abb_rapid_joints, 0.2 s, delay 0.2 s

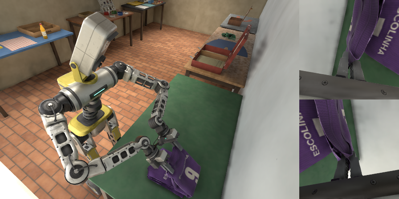R joints 68 22 -82 92 21 -68 -18, 596 -34 976, 78 10 -62, 62 7 78, 7. L joints 69 29 -85 100 20 -79 -7, 578 107 975, 77 9 -63, -62 -7 -78, 6. Torso joints 466. Base. Camera 663 -396 1752, -38 64 -67, 83 56 5
T_ROB_R: MoveAbsJ [67.6,22.1,-82.3,92.3,21.3,-68.2,-18.2], vmax, fine, tool0;
T_ROB_R: g_MoveTo 6.6;
T_ROB_L: MoveAbsJ [68.6,29.4,-84.6,99.9,20.3,-78.5,-6.9], vmax, fine, tool0;
T_ROB_L: g_MoveTo 6.0;
Set_torso [465.7];
Set_base [0.0,0.0,0.0];

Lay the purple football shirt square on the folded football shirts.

T_ROB_R: MoveAbsJ [64.3,23.8,-84.0,96.3,13.9,-68.6,-13.7], vmax, fine, tool0;
T_ROB_R: g_MoveTo 0.7;
T_ROB_L: MoveAbsJ [66.5,29.7,-88.4,102.9,13.3,-79.9,-1.2], vmax, fine, tool0;
T_ROB_L: g_MoveTo 0.0;
